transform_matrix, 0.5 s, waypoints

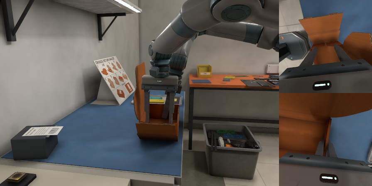R 633 -75 24, 22 -2 -98, 0 -100 2, 13. L 639 153 83, 2 0 -100, 100 0 2, 76. Base. Camera 562 947 374, 18 -96 -23, -98 -18 -2
right matrix: 0.977 -0.004 0.215 0.633 0.000 -1.000 -0.020 -0.075 0.215 0.019 -0.976 0.024; gripper: 0.013
left matrix: 0.002 1.000 0.021 0.639 1.000 -0.002 0.005 0.153 0.005 0.021 -1.000 0.083; gripper: 0.076
base: 0.000 0.000 0.000

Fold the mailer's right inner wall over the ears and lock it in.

right matrix: 0.979 -0.002 0.203 0.633 -0.003 -1.000 0.002 -0.078 0.203 -0.003 -0.979 0.092; gripper: 0.026
left matrix: 0.002 1.000 0.004 0.639 1.000 -0.002 0.000 0.154 0.000 0.004 -1.000 0.066; gripper: 0.077
base: 0.000 0.000 0.001
